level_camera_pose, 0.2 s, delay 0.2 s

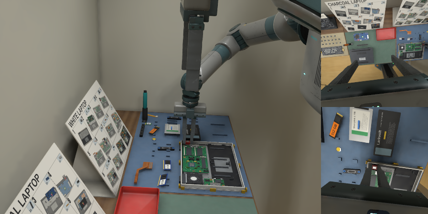R 138 706 1322, 0 100 0, 100 0 -5, 19. L 68 223 715, 0 100 0, 0 0 100, 128. Base. Camera 736, 1 39 92, 100 -3 0
R534677580500600500600500495019 L517556429500600500500500600128 B500500500

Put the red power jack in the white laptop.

R535678580500600500600500495015
